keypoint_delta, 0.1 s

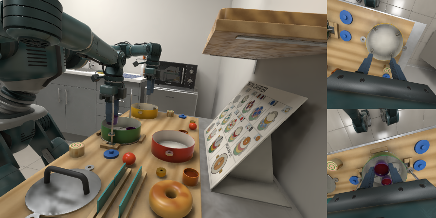R -168 222 643, -1 100 0, 18 0 98, 40. L -52 162 927, 0 100 0, 18 0 98, 49. Base. Camera 1127, 3 26 97, 99 -11 0

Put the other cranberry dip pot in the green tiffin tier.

R499524500509500538495500462 L500500500 B500500500
